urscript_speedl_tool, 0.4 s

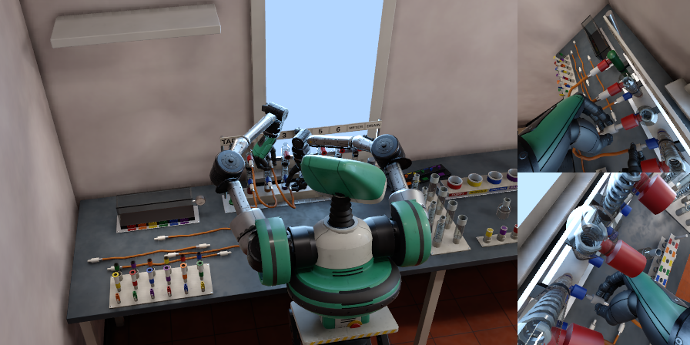R 100 1395 1692, -60 80 -5, 80 60 1, 9, tips 15 34 124, 24 58 125, 6 58 125, -10 43 56, -22 42 50. L 18 1284 1677, 36 93 4, 88 -35 33, 9, tips 13 -30 125, 25 -53 126, 6 -54 125, -10 -43 56, -22 -42 51. Base. Camera 1520, -1 62 79, 100 2 0

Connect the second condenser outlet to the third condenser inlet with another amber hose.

speedl(in_tool([0.016, -0.001, 0.001, 0.00, 0.01, 0.02]), a=5) # right
rq_move(255) # right
set_thumb([0.000, 0.000, 0.000]) # right
set_index([0.000, 0.000, 0.000]) # right
set_middle([0.000, 0.000, 0.000]) # right
set_ring([0.000, 0.000, 0.000]) # right
set_little([0.000, 0.000, 0.000]) # right
speedl(in_tool([0.017, 0.004, 0.000, 0.00, 0.00, 0.00]), a=5) # left
rq_move(255) # left
set_thumb([0.000, 0.000, 0.000]) # left
set_index([0.000, 0.000, 0.000]) # left
set_middle([0.000, 0.000, 0.000]) # left
set_ring([0.000, 0.000, 0.000]) # left
set_little([0.000, 0.000, 0.000]) # left
set_base([0.000, 0.000, 0.000])
